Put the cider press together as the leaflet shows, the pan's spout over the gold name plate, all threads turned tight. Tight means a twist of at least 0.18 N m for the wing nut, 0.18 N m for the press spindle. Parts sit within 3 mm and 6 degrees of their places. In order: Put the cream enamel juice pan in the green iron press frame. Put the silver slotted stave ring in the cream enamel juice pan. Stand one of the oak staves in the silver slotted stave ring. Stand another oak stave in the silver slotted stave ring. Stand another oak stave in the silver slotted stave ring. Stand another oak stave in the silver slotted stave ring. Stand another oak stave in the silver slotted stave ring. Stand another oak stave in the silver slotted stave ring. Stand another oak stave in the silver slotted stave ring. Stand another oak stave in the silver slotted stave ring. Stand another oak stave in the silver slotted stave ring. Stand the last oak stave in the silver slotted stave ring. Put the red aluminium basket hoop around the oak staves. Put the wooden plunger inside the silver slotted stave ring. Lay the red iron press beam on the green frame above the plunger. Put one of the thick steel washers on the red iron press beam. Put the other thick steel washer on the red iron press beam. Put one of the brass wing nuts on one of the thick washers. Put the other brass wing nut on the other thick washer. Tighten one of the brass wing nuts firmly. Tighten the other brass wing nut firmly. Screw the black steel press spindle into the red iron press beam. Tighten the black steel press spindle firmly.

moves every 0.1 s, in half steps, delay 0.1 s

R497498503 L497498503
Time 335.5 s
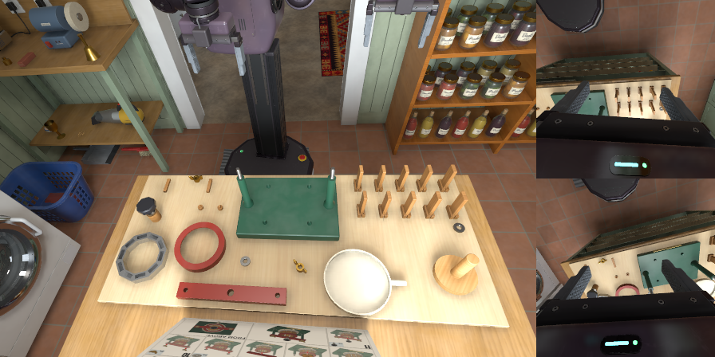C552 R460601411500600500597500476110e417522486 L565598417500600500597500476110e564531492

hold
L499500504499502502500
L502504507499504504500
L504510511501506508500
L503514513500508513500
L501518514497512516500
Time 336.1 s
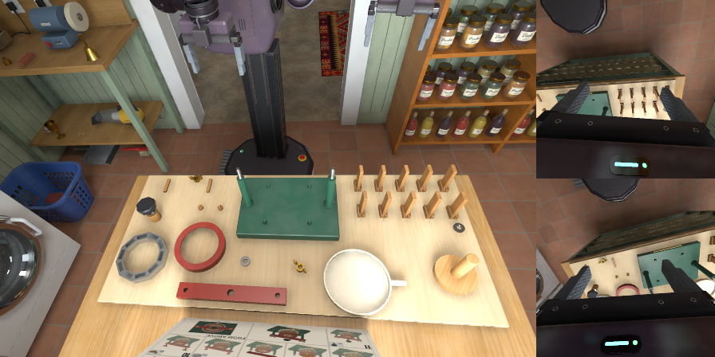C552 R460601411500600500597500476110e417522486 L565601418493600500596506471110e566533494

L499524517497516519500e532532511
L496528517498518522500e536538510
L492532516495522525500e538542508
L484536516493526528500e539546509
L477540515490528531500e539552506
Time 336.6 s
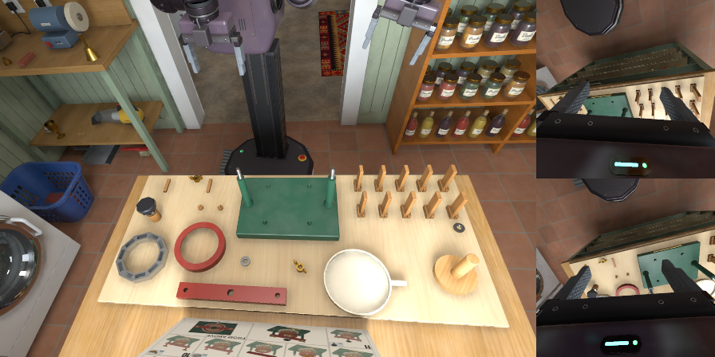C552 R460601411500600500597500476110e417522486 L564610422471596499584525453110e576544498

L468544513490532534500e538558501
L461544509486538535500e539564494
L450544507482542537500e537570490
L438542506479544537500e534574484
L427538504477548540500e530576473
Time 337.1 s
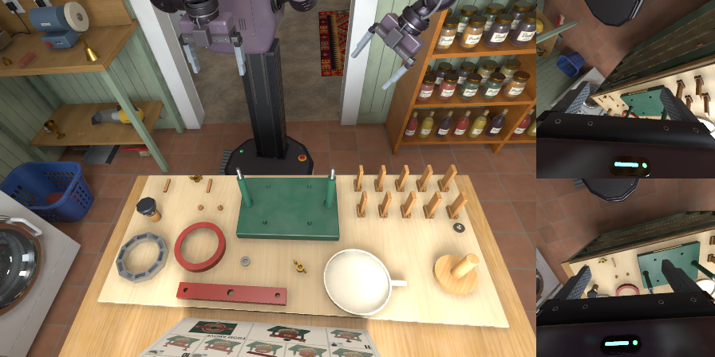C552 R460601411500600500597500476110e417522486 L552622424440580504548540422110e587562497

L417532503474552541500e525572464
L409526502471554541500e522572455
L404516503467554543500e512568448
L401510506463556542500e503564440
L400504510461558540500e502556432
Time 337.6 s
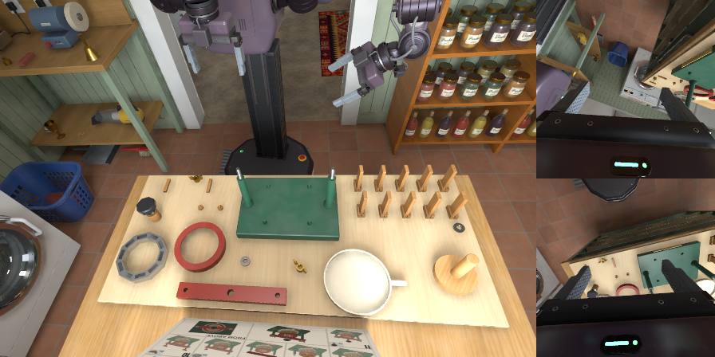C552 R460601411500600500597500476110e417522486 L527629424419554522487520403110e591582485

L402496515461558538500e493544424
L408494517461556535500e486532423
L417494512460552529500e480520424
L428496508461548522500e476508425
L442500498457542514500e474494431
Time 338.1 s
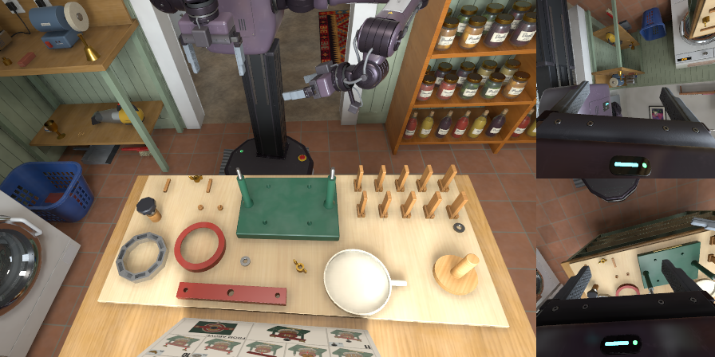C552 R460601411500600500597500476110e417522486 L503628427423543547440475424110e587589465

L453504487454538506500e470482436
L464508478456532497500e471472442
L476508467455528491500e468468447
L486506457453524487500e471462457
L494504454454522483500e471452466
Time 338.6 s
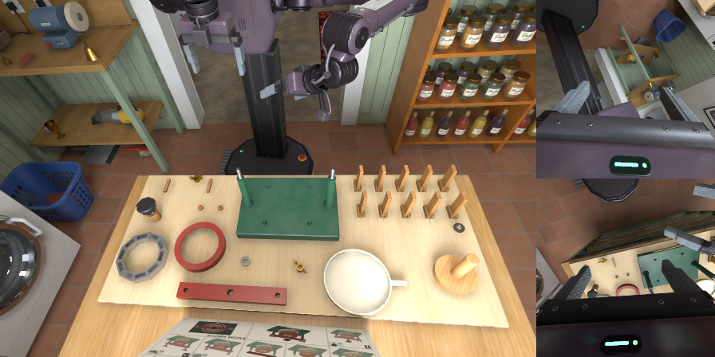C552 R460601411500600500597500476110e417522486 L495631418440566546420452464110e579581450

L503498450456520481500e471446473
L507492448457520480500e472450477
L513488451458520478500e472446484
L518486453461520478500e472446490
L522482458465520479500e474450494
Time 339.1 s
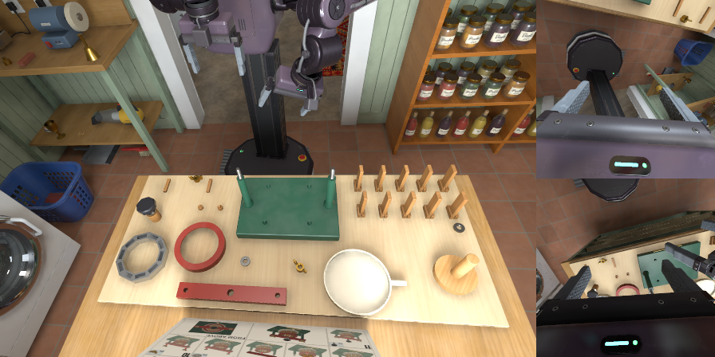C552 R460601411500600500597500476110e417522486 L498629404463590524408462500110e572567445

L524482465470522477500e473448498
L527482471472524477500e473448501
L529482477478524479500e475454502
L531484484484524479500e476458504
L530486489485522480500e478464505
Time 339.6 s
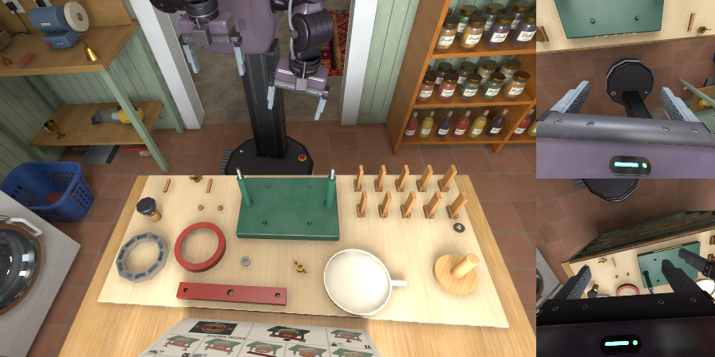C552 R460601411500600500597500476110e417522486 L506624395486599507405484528110e565554446

L528486492488518483500e481468507
L525486495492514485500e482474506
L518488497493512486500e486480504
L511492499495508491500e489486501
L507494501498504496500e493492499
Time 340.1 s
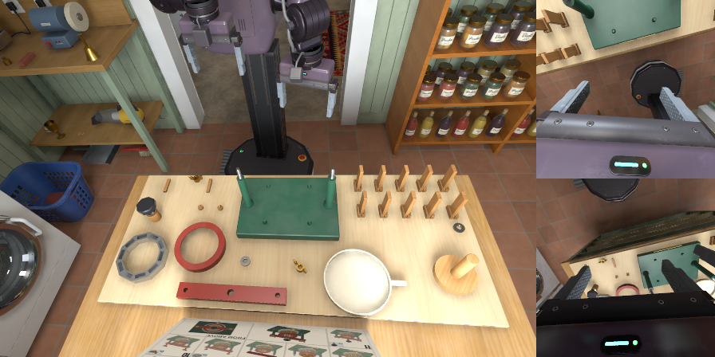C552 R460601411500600500597500476110e417522486 L512621393499600500409499541110e562547448

hold
hold
hold
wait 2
L496498505
L495496506
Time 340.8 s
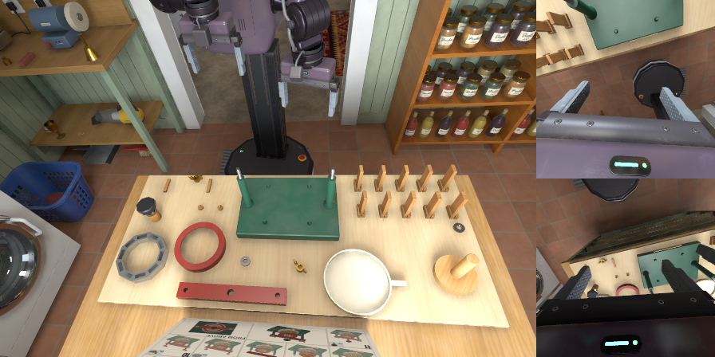C552 R460601411500600500597500476110e417522486 L513621393500600500409500542110e562547448

hold
hold
hold
R500496503 L500494503
R499486504e502490494 L500484503e497484497
R497472503e502474494 L497472503e495470496
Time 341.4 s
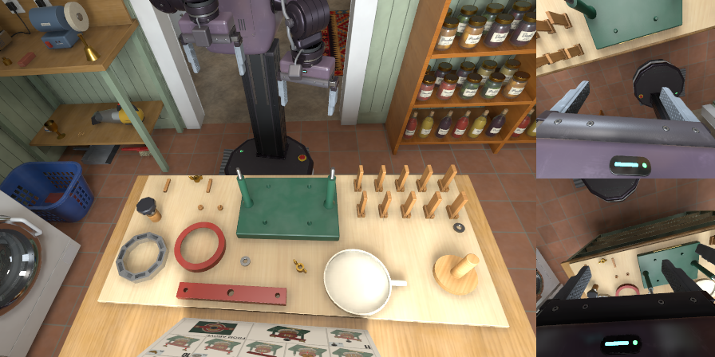C552 R460600411500600500597500476110e417521486 L513619393500600500409499542110e562545449

R497460503e502464494 L497462503e495462496
R497454503e503462497 L499454504e495458496
R497448503e504460498 L499446504e494456498
R497452503e504462495 L497450503e495456496
R500456503e504462495 L499454502e495458496
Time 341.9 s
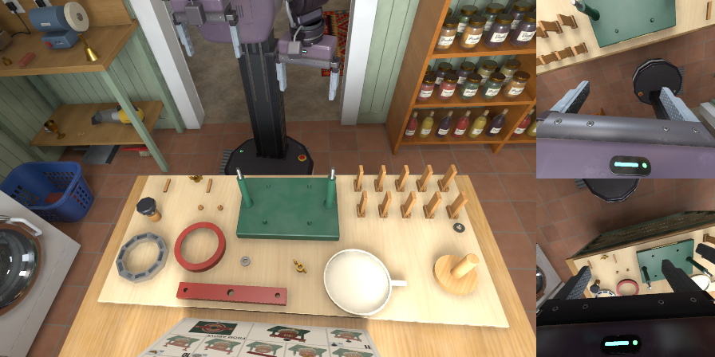C552 R460587411500600500597500476110e417509487 L512607394500600500409500542110e562534449

R500458503e504462495 L499458502e495460496
R497458503e502462494 L497458503e495460496
R497458503e502462494 L499458504e495460496
R497458503e502462494 L499458504e497460497
R497460503e502462494 L497460503e495460496
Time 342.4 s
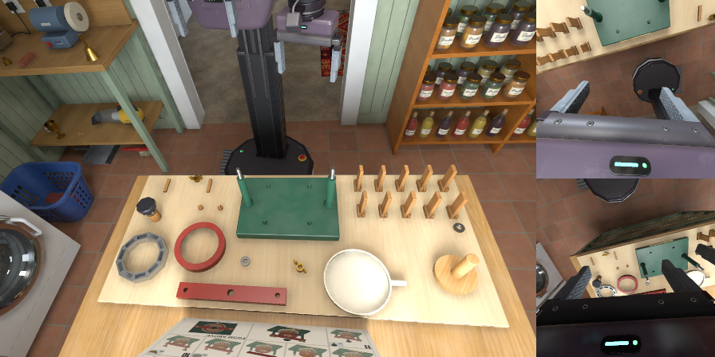C552 R460575411500600500597500476110e417498487 L512595393500600500409500542110e562522449

R499462504e502462494 L497462503e497460495
R499460504e502462494 L500458503e495460496
R497456503e502462494 L500456503e495460496
R497458503e502462494 L497458503e495460496
R497464503e502464494 L497464503e497460495
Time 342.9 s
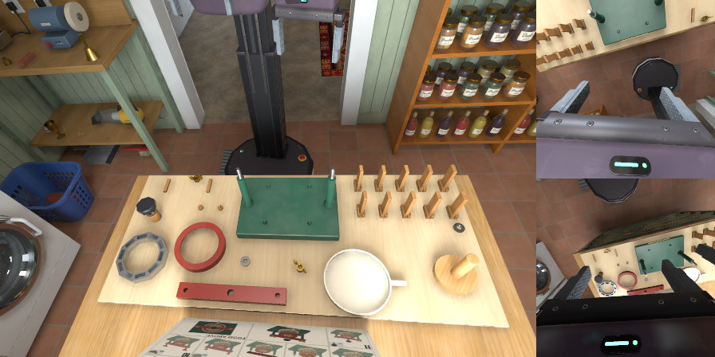C552 R460564411500600500597500476110e417486487 L512584393500600500409499542110e562511449

R497472503e502466491 L497472503e498464493
R499484504e502478491 L497482503e498478493
hold
L499498504
hold
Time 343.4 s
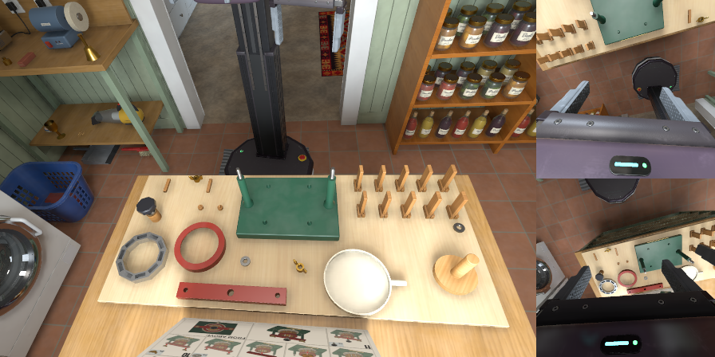C552 R461561411500600500597500476110e417481486 L512580393500600500409500542110e562506449

R497496503
hold
B501502501
B506507503
B514514506
B521523509
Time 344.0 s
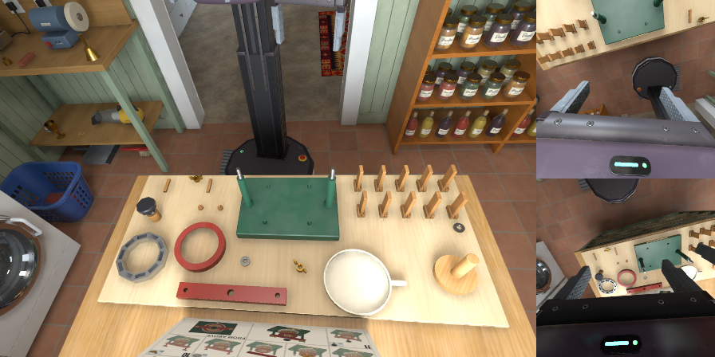C552 R462560410500600500597500476110e420481482 L514580393500600500409500541110e565506446

B528531512
B533537514
L507502498500500500500 B537541516
L503498505 B541545518
B543548519
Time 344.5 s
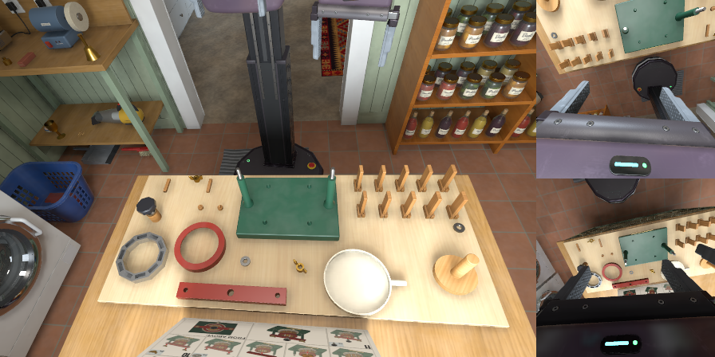C552 R484561386500600500598500482110e439481456 L536581372500600500407500537110e585506428

B543548519
B542547518
B540545517
B537541516
B533537515
